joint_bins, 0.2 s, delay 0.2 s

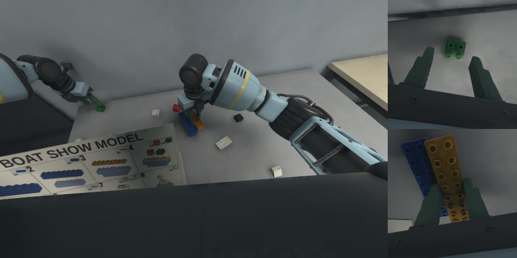R joints 94 12 -68 84 64 -103 39, 526 -30 64, -1 0 -100, 43 -90 0, 31. L joints 127 49 -123 69 104 -55 7, 640 433 59, 24 -4 -97, -15 -99 0, 50. Torso joints 392. Base. Head -4 58. Camera 188 -5 501, 53 -4 -85, -7 -100 0

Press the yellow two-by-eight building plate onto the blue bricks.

127 122 127 126 126 128 132 0 120 123 129 122 127 133 133 116 128 128 128 128 128 128
